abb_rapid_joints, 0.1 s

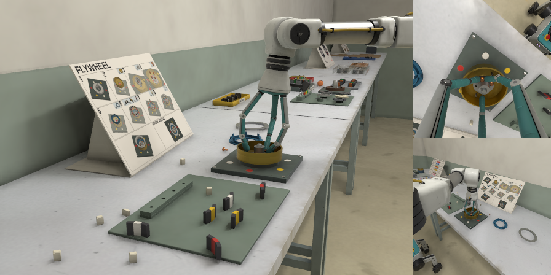R joints 99 84 -92 121 91 -82 -57, 501 -425 40, 9 10 -99, -7 99 9, 34, tips 0 -11 200, 11 6 200, -40 23 200. Torso joints 254. Base. Camera 207 598 356, 39 -88 -26, -91 -41 0
MoveAbsJ [99.0,84.2,-92.3,121.0,90.9,-82.1,-57.1], vmax, fine, tool0;
g_MoveTo 34.1;
Set_thumb [0.0,-11.5,199.8];
Set_index [10.9,6.2,200.4];
Set_middle [-40.1,23.1,199.7];
Set_torso [254.2];
Set_base [0.0,0.0,0.0];

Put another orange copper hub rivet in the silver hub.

g_MoveTo 30.1;
Set_thumb [0.0,-9.7,199.5];
Set_index [8.5,3.2,199.3];
Set_middle [-39.9,22.9,199.7];
Set_base [-0.1,-0.1,0.0];
